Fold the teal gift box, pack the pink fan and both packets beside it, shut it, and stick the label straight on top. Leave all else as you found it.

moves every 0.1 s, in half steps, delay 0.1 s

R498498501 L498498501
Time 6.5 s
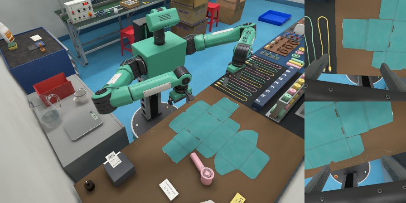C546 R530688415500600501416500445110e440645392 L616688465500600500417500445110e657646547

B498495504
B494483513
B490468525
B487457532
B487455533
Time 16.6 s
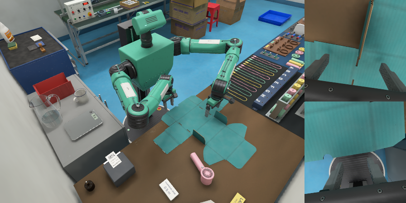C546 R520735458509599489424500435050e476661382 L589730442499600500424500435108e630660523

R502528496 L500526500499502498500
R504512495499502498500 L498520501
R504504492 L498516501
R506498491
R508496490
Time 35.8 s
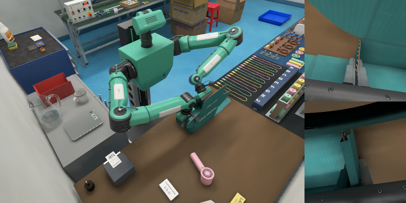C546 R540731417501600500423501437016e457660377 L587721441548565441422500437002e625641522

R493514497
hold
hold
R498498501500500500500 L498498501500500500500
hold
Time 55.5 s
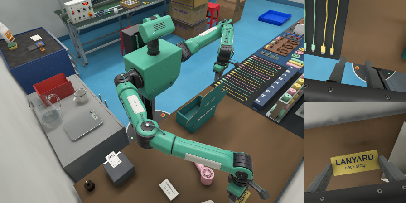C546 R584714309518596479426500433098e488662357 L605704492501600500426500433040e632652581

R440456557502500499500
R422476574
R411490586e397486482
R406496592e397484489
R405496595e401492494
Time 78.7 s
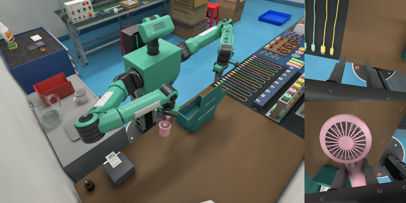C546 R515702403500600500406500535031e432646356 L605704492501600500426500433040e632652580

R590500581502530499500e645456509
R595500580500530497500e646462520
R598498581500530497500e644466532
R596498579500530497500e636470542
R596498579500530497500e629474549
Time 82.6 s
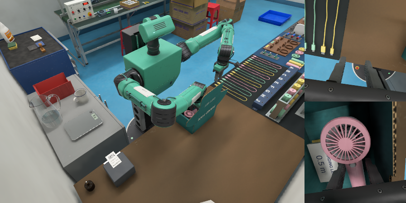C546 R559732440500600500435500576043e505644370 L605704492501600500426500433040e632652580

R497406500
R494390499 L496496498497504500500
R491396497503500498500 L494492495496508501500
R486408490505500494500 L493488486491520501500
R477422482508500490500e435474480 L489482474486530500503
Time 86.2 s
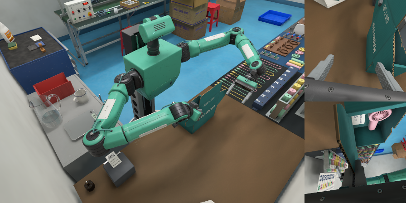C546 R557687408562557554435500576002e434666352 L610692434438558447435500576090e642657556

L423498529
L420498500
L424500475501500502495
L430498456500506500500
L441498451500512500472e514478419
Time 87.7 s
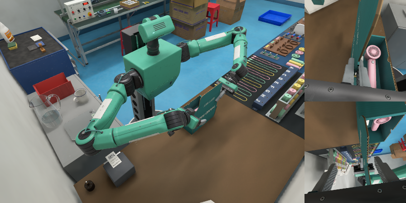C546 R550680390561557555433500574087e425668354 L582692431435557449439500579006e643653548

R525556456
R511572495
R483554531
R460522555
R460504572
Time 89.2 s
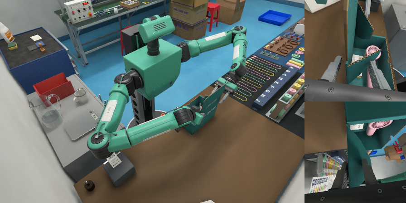C546 R558693409557557559428500570028e438670351 L582692431437557447435500576060e643652549

R502502503500500500500 L533478548511498488497
L546458538522500475500e484452516
L556442514534502462500e483414468
L559434476541502454500e478388416
L556434447543500450500e469380378
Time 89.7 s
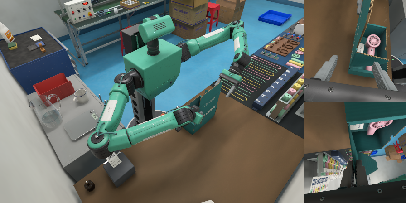C546 R559693409558557558429500570006e438671351 L592684439450574456434500575075e639643553

L539436434542500451500e455382361
L515440434540500455500e441394359
L478452437536500460500e430410364
L447462442529500465500e423424371
L430476463521500474500e431442404
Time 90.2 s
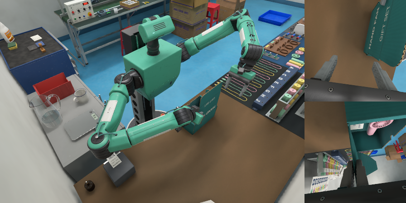C546 R559693409558557559429500570006e438671351 L600669424486598488433499575075e627614521

L431488492515500483500e447458442
L439502525509500492500e471474483
L447514547e492488513
L453530552e504498524
L460546547e507502517
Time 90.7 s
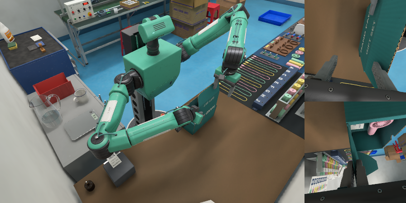C546 R558693410557557559428501569006e438671351 L584667423500600500433500574074e615604510

L469562536e512508506
L476564529e512512496
L485544517
R502502499501504502520 L494518509
R502500499501506502500
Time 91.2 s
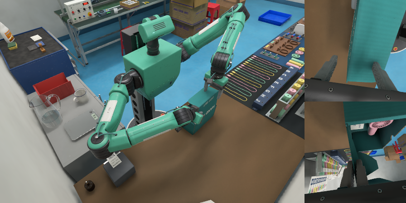C546 R559693410557557559428501569006e438671351 L576680431500600500433500575074e617605512

R500498500501508502540 L500502503
R500494500500510500527
R494494499500510500533
R479496495
R464498491
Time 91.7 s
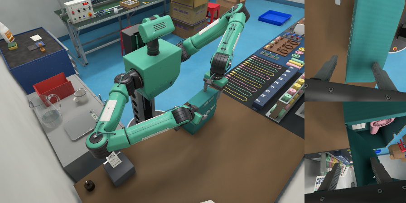C546 R558693409561557556432500574075e436669351 L576681432500600501433499575075e617605512

R471498493
R489498498
hold
hold
hold
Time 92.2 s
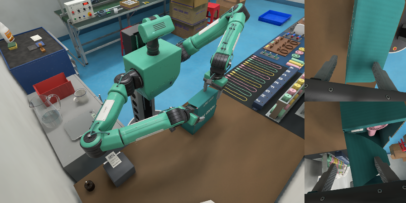C546 R553693407561557555433500574080e430670353 L576681432500600501433499575075e617605512

hold
R501498504
R503498505
hold
hold
hold
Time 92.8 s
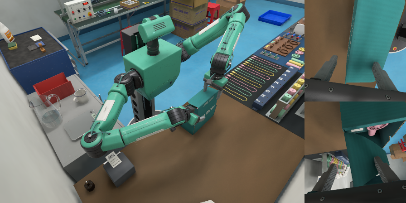C546 R554693408561557555433500574080e431670353 L576681432500600501433499575075e617605512

R464486476495498506493 L483510504499496498481
R427474448490496510485 L467518508499494498500
R408470435488496514500 L461528517
R405476434484498516494e428480526 L466536524e497498495
R405488434477500516500e427482529 L475542527e498500497
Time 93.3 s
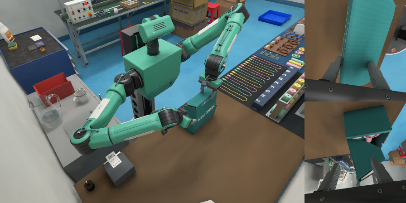C546 R539688397555565552431500573059e420669356 L570685434501600501432500573056e616604510

R403496434471502515497e425490535 L478544528e500502493
R400506430465506510500e416500544 L480546524e502506489
R401514428460510501497e407508555 L483546521e504508485
R401518428456512499500 L487540516e504508485
R401516428453512499497 L490530514e501506487
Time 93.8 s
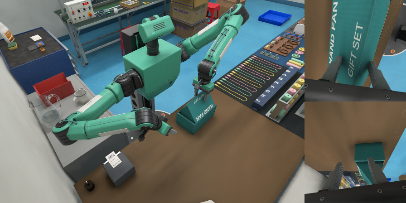C546 R513690378553581526435518574053e397667367 L564696440501600500432500573057e615604508

R401516428453512499500 L492526513e502506489
R401514428454512498500 L494522512e502504489
R401512428454512498500 L494520512
R401512428456512499495 L489518512
R401512428456512499500 L484522511
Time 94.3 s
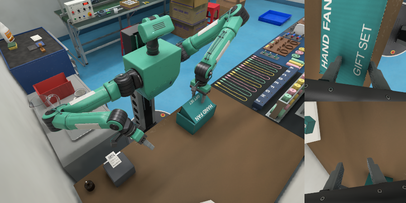C546 R486694358556582485444550566045e372673390 L562701443501600500432501573057e614604506

R401510428454512498497e444522605 L477526509
R399510429453512496500e451528608 L480530509
R417506443463508496500e466522584 L489524508
R457502474481504501500
L501502502
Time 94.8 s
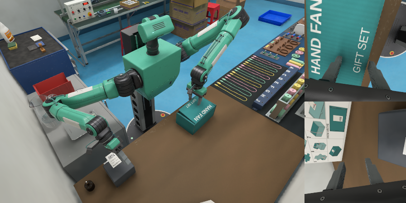C546 R462697340555569453451572549042e358679417 L558708444501600500431500573056e613605501

hold
hold
R491498497496502498500 L498510504
R483496493492502499500 L499520506
L499518506498500501500
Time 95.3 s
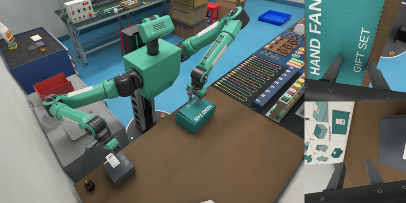C546 R461696339554568450451574547042e357679419 L558709444500600500431500573056e613605500

L501504504498500501506
R501498502 L499478506
L501452504
L515440490e501488529
L531444471504500502469
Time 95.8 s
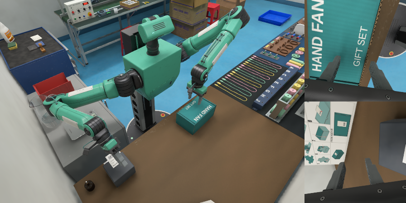C546 R460696338554567449451574546042e357679420 L558704445500600500432500573062e614605503

L547462460517498515500
L556480458533498530460
L559488459539500539464e547578462
L554490462536502538500e531568457
L531492478523502523500
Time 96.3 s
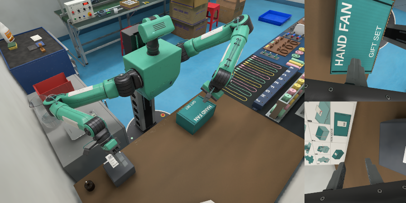C546 R461696338554567449451574546042e357679420 L571697434478595522435469569000e623616501

L509496496508500509500
hold
hold
L501500502
hold
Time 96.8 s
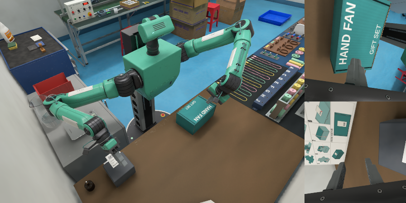C546 R460696338554567449451574546042e357679420 L574696432472591529437459567000e625621498

R501498502 L501500502
L501500502
hold
R501498502 L502500503
hold
hold
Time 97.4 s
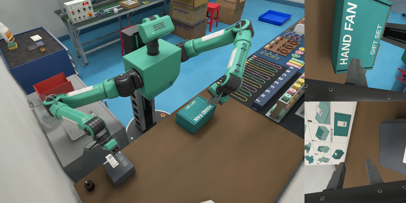C546 R461696338554567449451574546042e357679420 L574696431472591529437459566000e625622498

hold
B498500499
B496501498
B495501498
B494501497
B492501497
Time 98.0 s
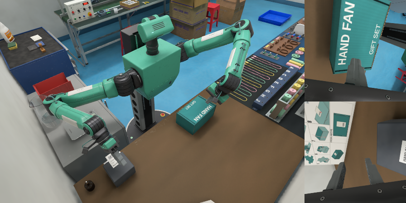C546 R459696340554567449451574546042e356679422 L573696433472591529438459567000e624622498

L500500500502500499500 B491502496
L500498503 B490502496
B490502495
B490502495
B490502495
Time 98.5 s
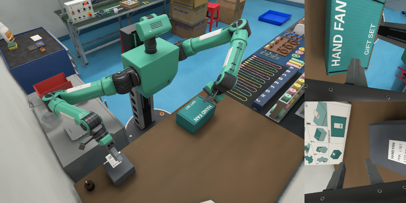C546 R454696344553567448452574547042e352679428 L569696435473591530439459567000e621621500

B491502496
B492502497
B493502497
B494501497
B496500498
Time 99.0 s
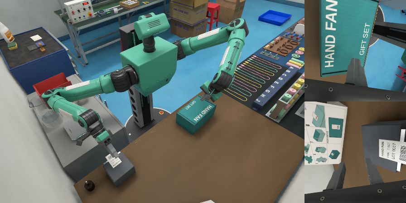C546 R449696349552567447453574548042e349679434 L566696438473591531439459568000e619621502

hold
hold
hold
B499501500
hold
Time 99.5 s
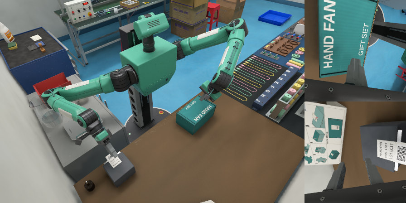C546 R449696349552567447453574548042e348679435 L566696438473591531440459568000e618622502

B499500499
B498500499
B498500499
B497501499
B497501498
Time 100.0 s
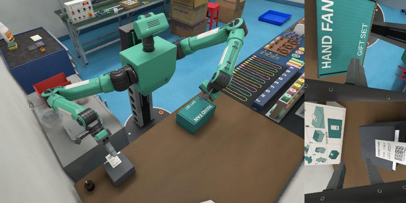C546 R448696350552567447453574548042e347679436 L565696439473591531440459569000e618621503

B497501498
B497500498
B496500499
B496501499
B496501498
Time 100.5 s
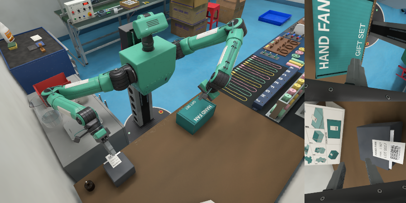C546 R446696352552567447453574548042e346679439 L564696440473591531440459569000e617621504

B496501497
B495501498
B495501498
B495501498
B495501497
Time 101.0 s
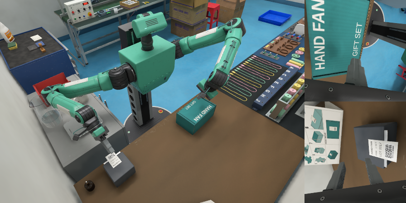C546 R443696355551567446454574548042e344679442 L562696442474591531441459569000e616621505

B494501498
B494501498
B495501497
B495501497
B494501497
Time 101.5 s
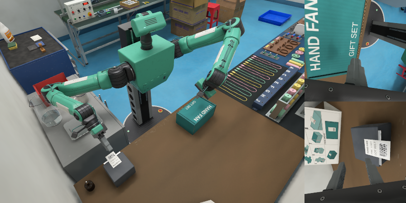C546 R440696358551567446454574549042e342679446 L560696444474591531441459570000e614621506

B494501498
B495501498
B495501498
B495501497
B495501497
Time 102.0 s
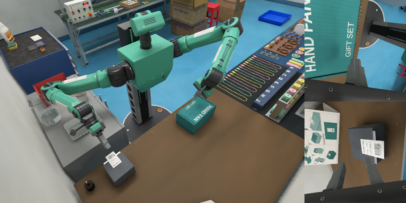C546 R438696361550567445455574549042e340679449 L558696446474591532442459571000e613621508

B495501497
B495501498
B495501498
B495501498
B496501498
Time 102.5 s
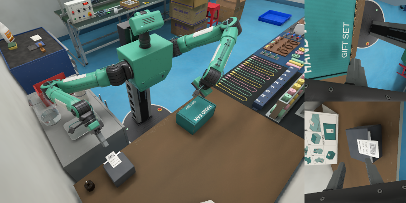C546 R435696363550567445455574550042e339679453 L556696447475591532443459571000e611621509

B496501498
B496501498
B496501499
B497500499
B497500499
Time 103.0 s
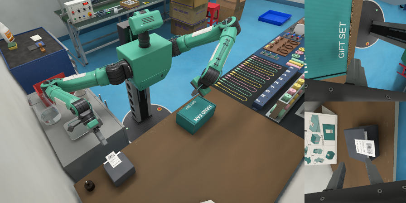C546 R433696366549567445455574550042e337679456 L555696449475591532443459571000e610621510

B498501499
B498501499
B498500499
hold
B499500499
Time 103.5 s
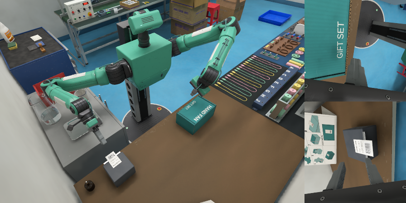C546 R432696367549567444456574550042e336679458 L554696450475591532443459572000e610621510

hold
hold
B497501499
B492502497
R499496506 B490502495
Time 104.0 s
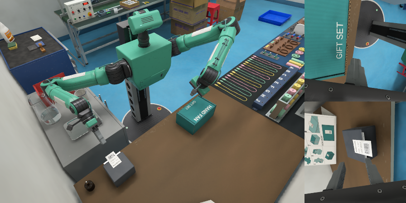C546 R431697368549567444456574550042e336679459 L553696450475591532444459572000e609621511

B493501497
hold
hold
hold
hold
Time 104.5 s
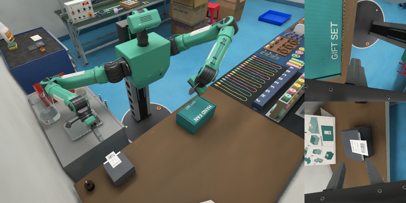C546 R429697370549567444456574551042e334679462 L552696452475591533444459572000e608622512

hold
hold
hold
hold
R501522502
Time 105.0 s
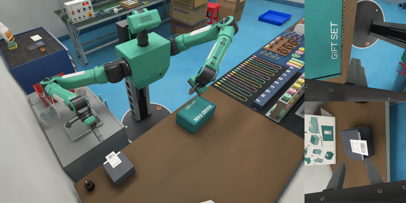C546 R429696371549567444456574551042e334679463 L551696452475591532444459572000e608621512

R503546500
R503556500
R503552500
R501532502
hold
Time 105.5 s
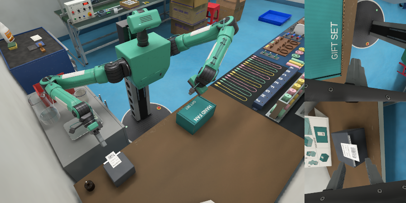C546 R429708370549567444456574551042e334678464 L551696452475591532444459572000e608621512

R500498503
hold
hold
hold
hold
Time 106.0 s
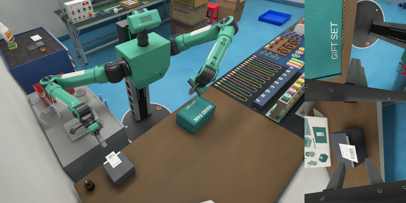C546 R429709370549567444456574551042e334678464 L551696452475591532444459572000e608621512

R500496503
hold
hold
R500498503
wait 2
Re499480498
Re497460500
Re499450498 Le499498498
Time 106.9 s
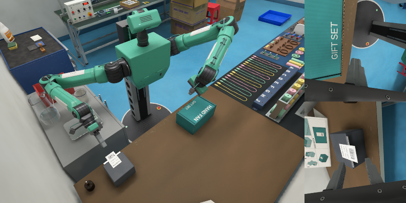C546 R429709370549567444456574551042e333676464 L551696452475591532444459572000e608621512

R500496503e500450500
Re502456499
Re503454498
Re505452497
Re507452495
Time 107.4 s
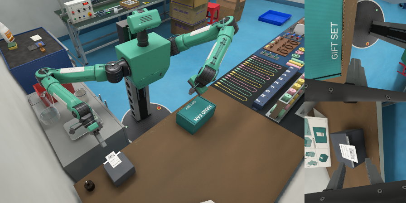C546 R429709370549567444456574551042e334664464 L551696452475591532444459572000e608621512

Re508452494
Re511452492
Re511452495
Re513450494
R500496503e516452491
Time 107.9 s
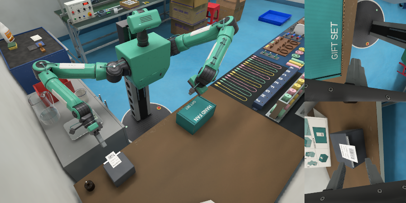C546 R429709370549567444456574551042e336650464 L551696452475591533444459572000e608621512

Re513464494
hold
hold
hold
hold
hold
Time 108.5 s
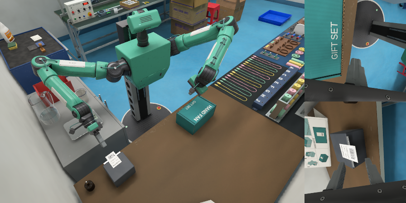C546 R429709370549567444456574551042e338643463 L551696452475591532444459572000e608621512

hold
Re501494492 Le502498496
R501500502e499488488 L500500503e504492492
Re500484486 Le503488491
Re500484486 Le503484491
Re500482486 Le502482489
Re499482484 Le504480488
